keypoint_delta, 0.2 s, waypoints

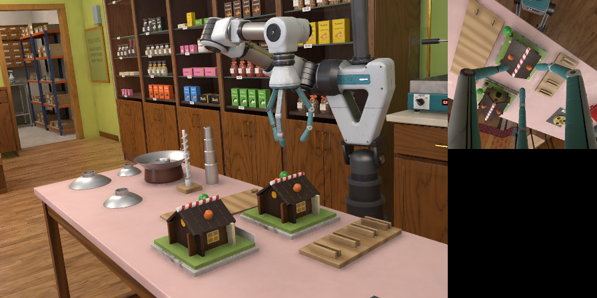R 158 264 1248, 0 100 0, 58 0 -81, 69, tips 0 -41 199, 35 21 199, -35 20 199. Base. Camera 502, -2 22 98, 100 8 0

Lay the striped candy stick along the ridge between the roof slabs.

R500494500498500504503501497t500500500i500500500m500500500 B500500500
